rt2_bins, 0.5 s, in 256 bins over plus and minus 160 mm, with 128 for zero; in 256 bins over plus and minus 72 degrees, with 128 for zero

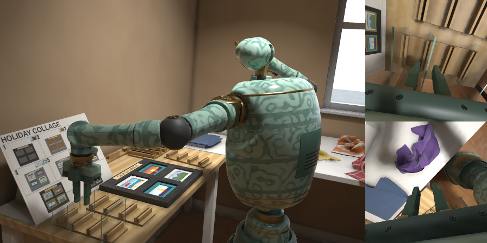R 321 -370 306, -1 1 -100, -96 29 1, 26. L 286 682 88, 0 1 -100, -94 -34 0, 26. Base. Camera -608 1219 605, 65 -72 -24, -73 -68 6

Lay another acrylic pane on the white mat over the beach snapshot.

0 128 128 128 128 128 128 195 128 128 128 128 128 128 255 128 128 128
